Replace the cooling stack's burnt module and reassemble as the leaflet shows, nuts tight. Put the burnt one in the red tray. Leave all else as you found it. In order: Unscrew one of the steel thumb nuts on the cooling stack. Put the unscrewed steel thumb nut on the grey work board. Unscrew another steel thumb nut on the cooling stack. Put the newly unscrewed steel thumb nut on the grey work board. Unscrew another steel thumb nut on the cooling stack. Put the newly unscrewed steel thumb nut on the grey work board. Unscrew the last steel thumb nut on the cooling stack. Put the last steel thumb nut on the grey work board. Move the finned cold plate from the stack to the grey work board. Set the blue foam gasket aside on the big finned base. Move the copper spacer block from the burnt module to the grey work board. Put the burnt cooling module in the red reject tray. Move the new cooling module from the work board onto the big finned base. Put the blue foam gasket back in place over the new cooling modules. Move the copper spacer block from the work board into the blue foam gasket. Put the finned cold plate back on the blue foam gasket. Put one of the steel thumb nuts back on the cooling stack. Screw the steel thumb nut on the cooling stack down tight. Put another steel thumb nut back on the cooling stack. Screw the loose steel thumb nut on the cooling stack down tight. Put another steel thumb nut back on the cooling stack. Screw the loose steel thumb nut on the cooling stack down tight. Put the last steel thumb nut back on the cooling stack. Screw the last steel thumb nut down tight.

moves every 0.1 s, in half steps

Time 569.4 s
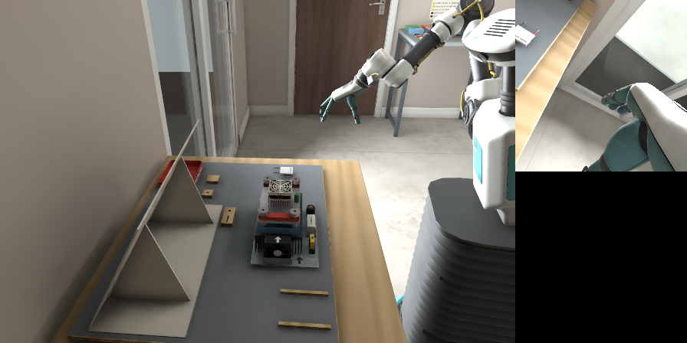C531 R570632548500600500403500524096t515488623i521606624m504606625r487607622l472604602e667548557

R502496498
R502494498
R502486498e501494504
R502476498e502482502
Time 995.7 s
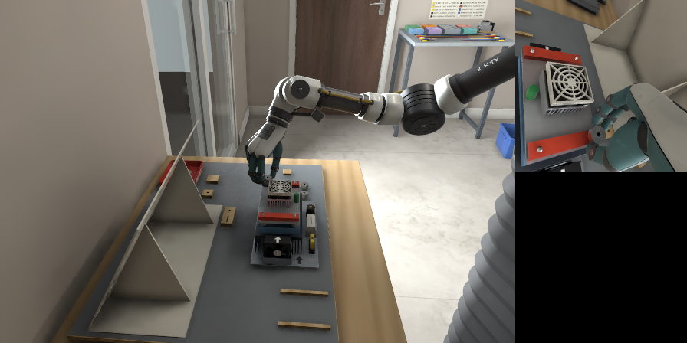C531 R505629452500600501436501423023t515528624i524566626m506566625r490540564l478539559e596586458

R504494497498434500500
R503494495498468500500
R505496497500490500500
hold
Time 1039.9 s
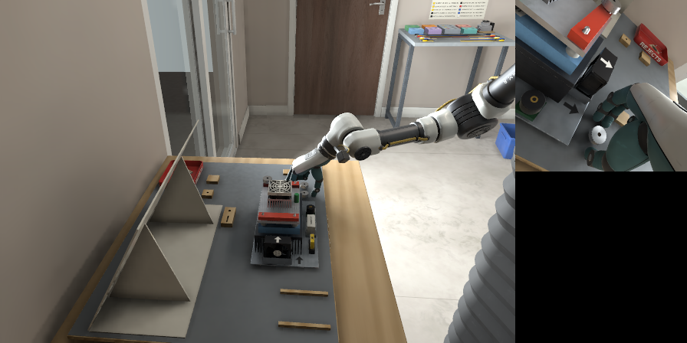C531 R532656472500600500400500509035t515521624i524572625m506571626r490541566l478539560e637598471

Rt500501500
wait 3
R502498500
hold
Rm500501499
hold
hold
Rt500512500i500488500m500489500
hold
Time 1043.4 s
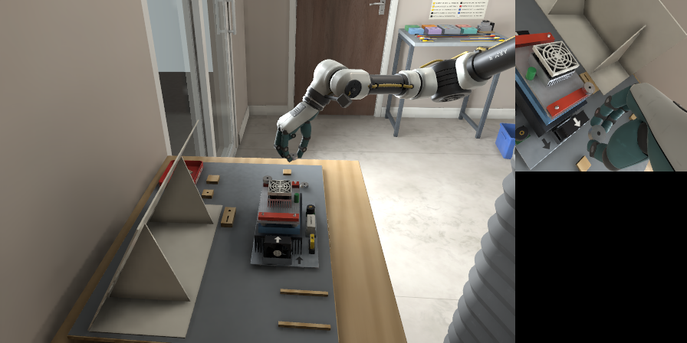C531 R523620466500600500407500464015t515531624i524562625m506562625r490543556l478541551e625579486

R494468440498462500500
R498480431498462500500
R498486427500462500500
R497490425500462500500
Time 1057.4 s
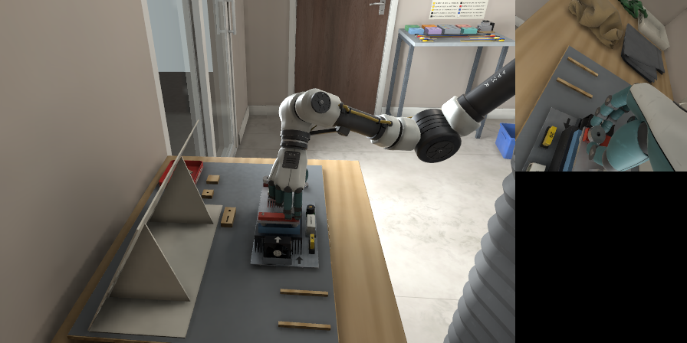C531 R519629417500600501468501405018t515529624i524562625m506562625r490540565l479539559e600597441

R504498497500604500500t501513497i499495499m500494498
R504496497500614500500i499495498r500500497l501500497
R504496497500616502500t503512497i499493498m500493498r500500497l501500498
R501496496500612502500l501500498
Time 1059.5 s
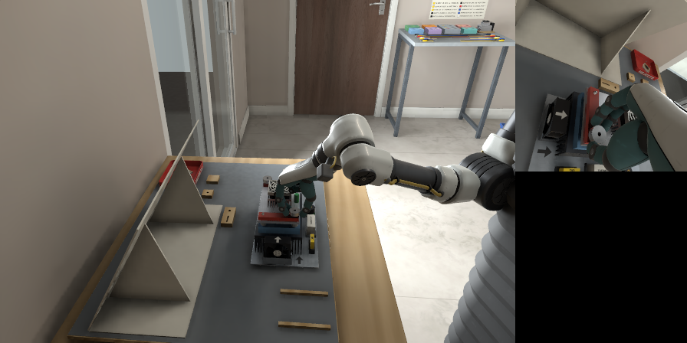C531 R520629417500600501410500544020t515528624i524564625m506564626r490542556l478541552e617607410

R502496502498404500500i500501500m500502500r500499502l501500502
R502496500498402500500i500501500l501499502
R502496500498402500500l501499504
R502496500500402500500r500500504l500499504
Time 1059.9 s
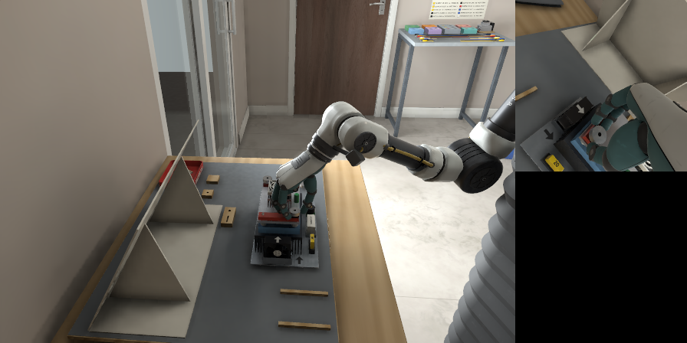C531 R520629417500600501405500468023t515528624i524565625m506566626r490541558l478540554e616608429

R502496500500404500500r500499504l500499504
R502496498498404498500l501499504
R502496498498402498500r500500502
R502496500498404500500r500500502
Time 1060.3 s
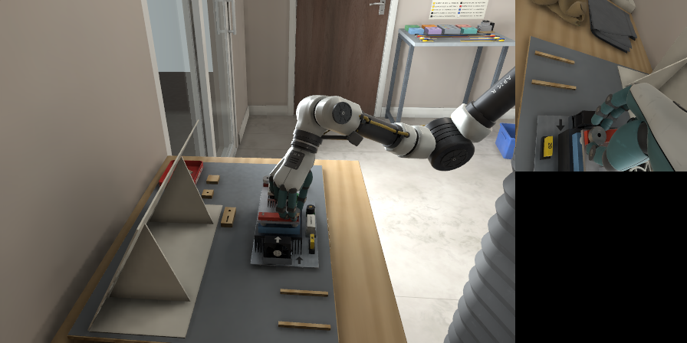C531 R520629416500600501441501420023t515527624i524566625m506566626r490540562l479539558e606601441

R502494500498418500500r500500502
R502494500498452500500r500500502
Rr500500502
Rt500501500
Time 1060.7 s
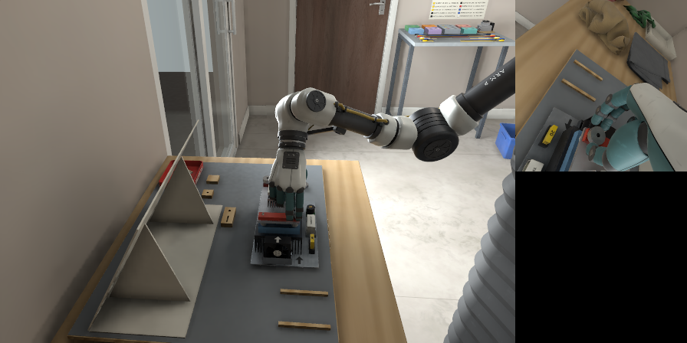C531 R520629416499600500484500401024t515527624i524566625m506566626r490540565l479539559e598595440

hold
hold
R500498500500502498500t500504500i500496500m500496500
R500498498502504498500t500505500i500495500m500494500
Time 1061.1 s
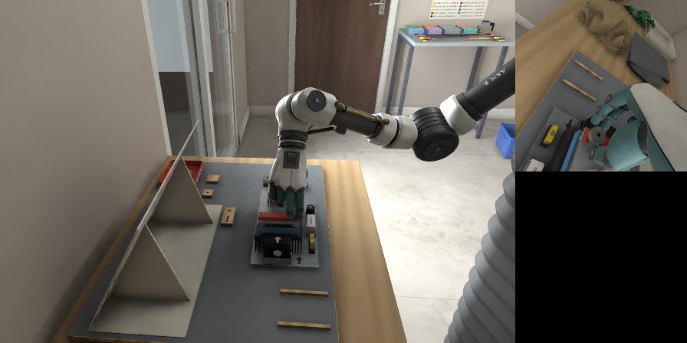C531 R520629417500600500483500401022t515528624i524565625m506566626r490540566l479539559e598595440

R502496498502504500500t501500500i500495500
R504496497500512500500t500503499i499499499m500499499
R502498500500550500500t501509497i499498498m500499498r500501498l500501498
R502498500502590500500t501516495i499496498m500497497r500500497l500500497
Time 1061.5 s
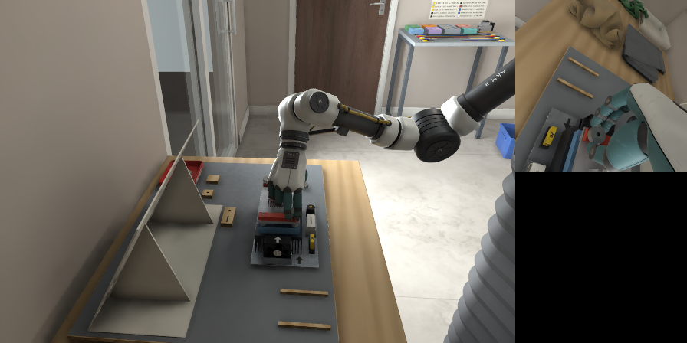C531 R519629417501600500468501405018t514529624i523562625m506562625r490540565l479539559e601597441

R504496497500610502500t502514496m500496498
R503496495500614502500i499494499r500500497l501500497
R503496495500616502500m500495498r500500497
R501496496502614502500l501501498
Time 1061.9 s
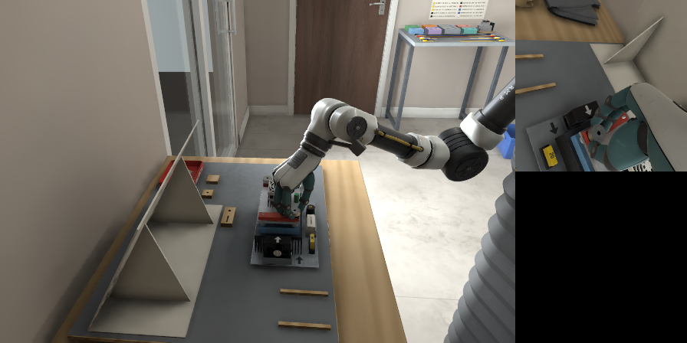C531 R520629417501600500414501448016t514531624i524562625m506562624r490540562l479539556e615607432

R501496496502612502500r500500497l500500498
R501496496502610500500
R501496496502610500500t504512497r500501497l500500498
R501496496502610500500
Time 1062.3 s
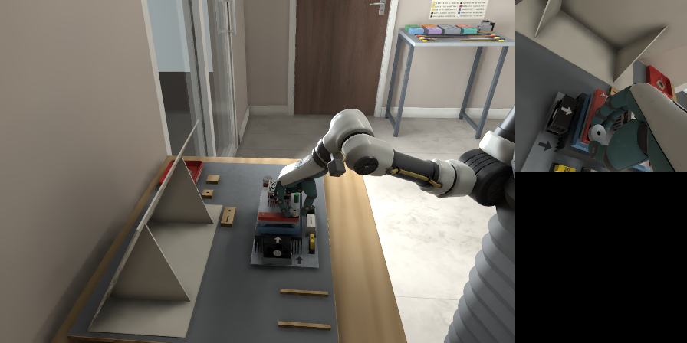C531 R520629417501600499406501535016t514531624i524562625m507562624r491540558l479540553e618608412

R501494496504578501500
R499494496504536501500i499494498r499501499l500501499
hold
hold
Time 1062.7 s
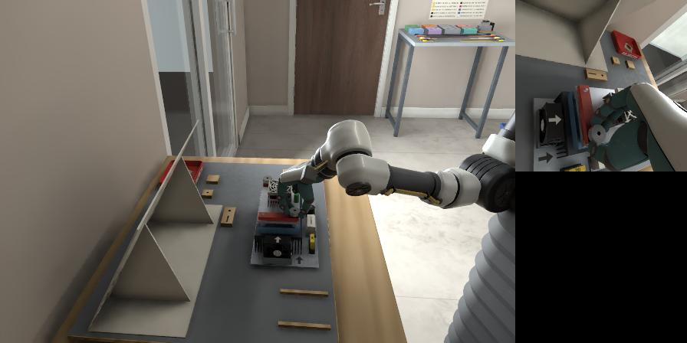C531 R520629417500600500424500565016t514531624i523561625m507562624r490541557l479541552e615605405

R502494498500498500500t503511497i499495498r500501499l500501499
R500496498500490500500t501504499i500498499m500498499
R500496498500458498500t500499500i500501500m500501500r500499500l500499500
R502496498500424498500t500498500i500502500m500503500r500499501l500499501
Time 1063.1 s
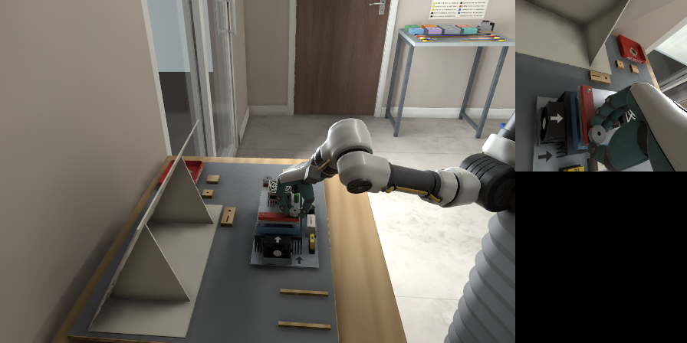C531 R520629417501600500416500555018t514529624i524562625m507562624r490542556l478541551e616606407

R502496500500408500500m500502500
R502496500498404500500
R502496500498402500500
R504498499498402500500
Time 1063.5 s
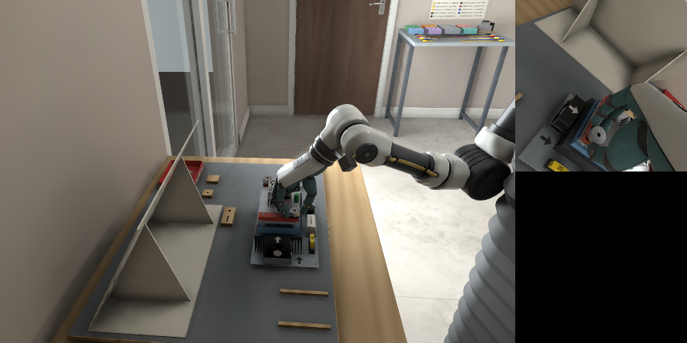C531 R520629417501600500400501491021t514528624i523564625m507564624r490541557l478540552e617608422

R504498499498402500500
R502496498498404500500
R502496498498404500500i500501500r500500501l501500501
R502496500500404498500i500502500m500501500r500499504l500500503
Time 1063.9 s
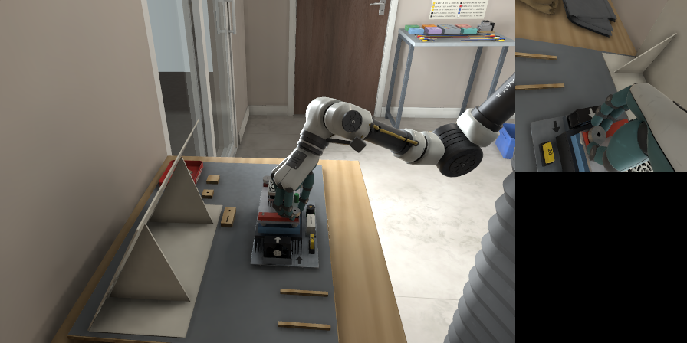C531 R520629417500600501430500429021t514528624i523564625m507564624r490541557l478540552e611603439

R502496500500404498500t501500500
R502496498498410498500r500500502l500500502
R502496498498442498500r500500501
Rl501499501
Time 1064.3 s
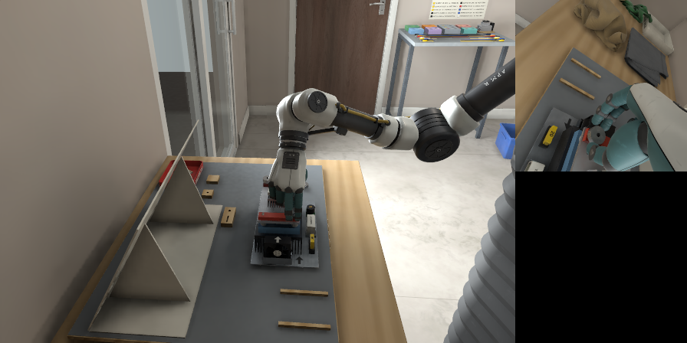C531 R520629417500600500479501402023t515528624i524566625m507565624r490540561l478540555e598595440

R504496499500496500500
Rt499501500
hold
Rt500504501i500497501m500497501r500500505l500500504
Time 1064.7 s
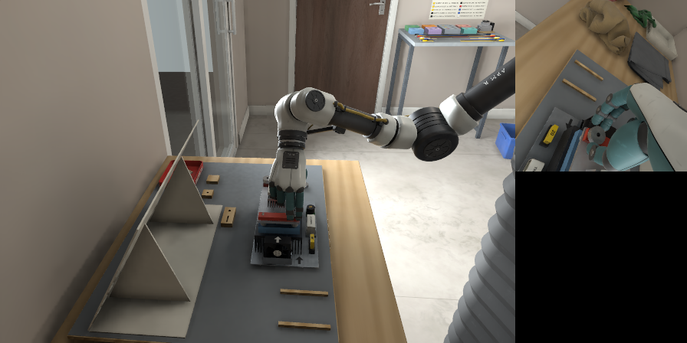C531 R520629417500600500484500401023t515528624i524566625m507565624r490540561l479539556e598595440

R502498498500502500500
R502498498500504500500t501505500i500496500m500496500
R502498498500506500500t501504499i500499500m499500500
R502496500500512500500t501509498i500497499m499498499r500500499l501500499
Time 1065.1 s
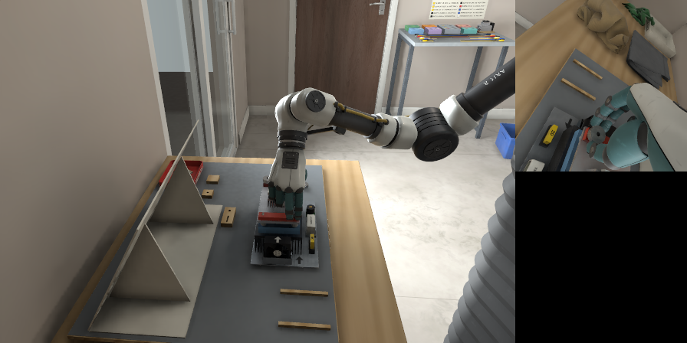C531 R520629417501600500482500402018t515529625i524562626m507563625r490540566l478539560e598595440

R504498499500548500500t501514496i499495498m499496498r500500497l501500497
R504498497500590500500t501515495i499494497m500494497
R503496495500610502500t502512496i499494498m500496498r500500497l501500497
R501496496500616502500t503513496i499493498r500500497l501500498
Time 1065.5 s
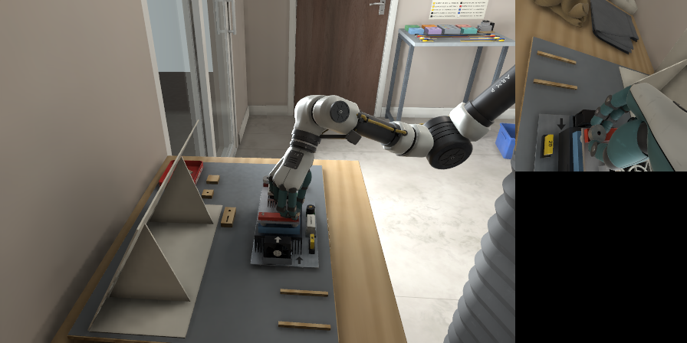C531 R520629417501600500434501425015t513532624i524562625m506561624r490540563l479539557e609603440

R501496496500614502500l500500498
R501496496502614502500r500500497l500500498
R499496496502612500500r500500497l500500498
R499496496502612500500
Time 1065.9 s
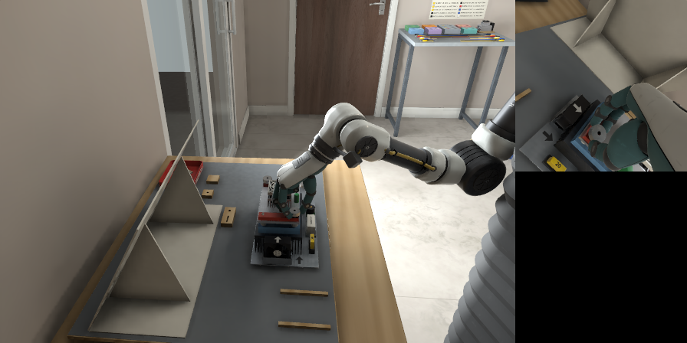C531 R520629417501600499400501496015t514532624i524562625m506561624r490540560l479540554e618609422

R500496498502612500500t504513496r500501498l500501498
R500496498502610500500
R499494496504578501500
R500494498504536501500r499501498l500501499
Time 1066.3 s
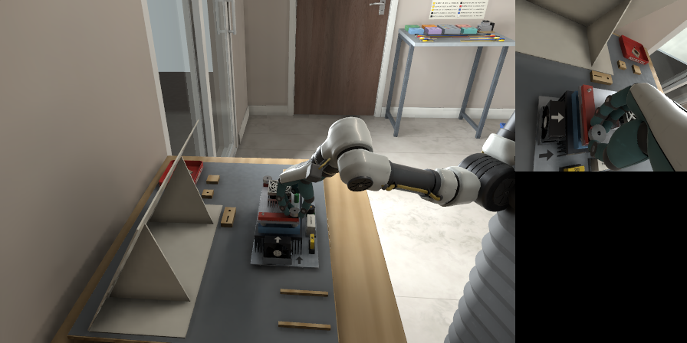C531 R520629417500600499422501562015t514532624i524562625m506562624r490541558l479540552e615606406

hold
hold
R500494498500498500500t503511497i498495498r500501499
R500494498500490500500t501505499i499498500m500499500r500501500
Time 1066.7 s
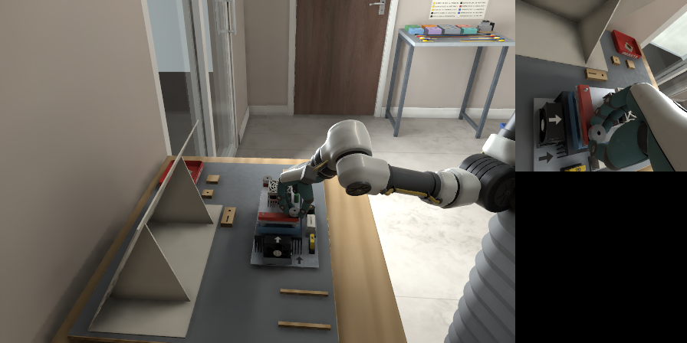C531 R520629417500600500424500565015t514532624i524562625m506561624r490541556l478541552e615605405

R500496498500458500500t500499500i500501500m500501500r500500501
R500496498500424500500t500497500i501503500m500503500
R502496500500406500500r500499500
R502496500500404500500i500502500
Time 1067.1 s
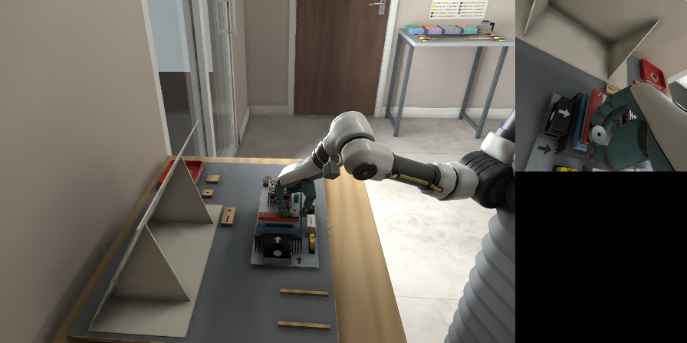C531 R520629417500600500403500525021t514528624i524565625m506564624r490541557l478541552e618608413

R502496500500402500500
R502498498500402500500
R504498497498402500500m500499500
R504496497498404498500
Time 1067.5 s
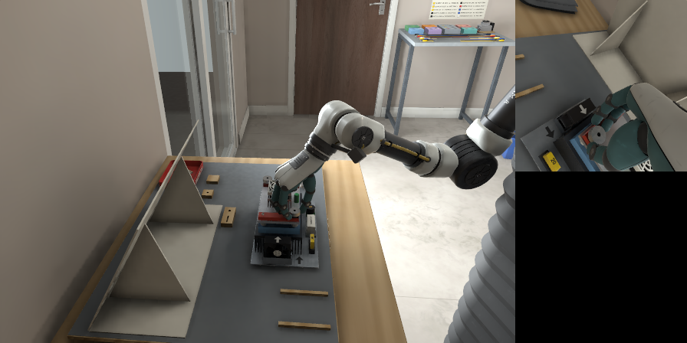C531 R520629417500600501410500457022t514528624i524565625m506564624r490541557l478541552e615607432

R502496500498404498500
R500496500498404500500
R502496500498402500500
R502496498498408498500r500500501l500500501
